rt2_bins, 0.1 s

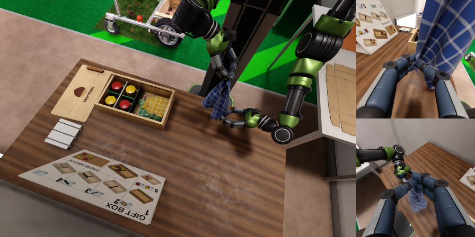R 427 -33 379, 49 65 -58, 80 -60 0, 0, tips 0 -3 144, 12 1 145, -12 3 146. L 476 24 178, 20 -94 -26, -98 -21 0, 0, tips 0 4 146, 12 -3 147, -12 -6 147. Base. Camera 845 -106 813, -41 -8 -91, -34 94 7

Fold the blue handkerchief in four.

0 127 128 128 128 128 128 255 128 128 128 128 128 128 128 128 128 127 128 128 128 128 128 255 128 128 128 128 128 128 128 128 128 128 128 128
